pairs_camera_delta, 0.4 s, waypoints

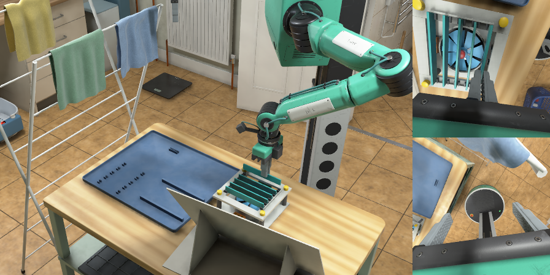R -114 -459 1899, 0 82 58, -6 -58 81, 110. L 188 109 1640, 0 82 58, 59 -46 66, 3. Base. Camera 2018, 1 -82 -58

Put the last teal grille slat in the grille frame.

R: position x=+0 y=+0 z=+0 rotation rx=-0.1 ry=+0.0 rz=+0.1 | L: position x=-1 y=+2 z=+3 grip=-3 | base forward=+0 left=+0 turn_left=+0.0
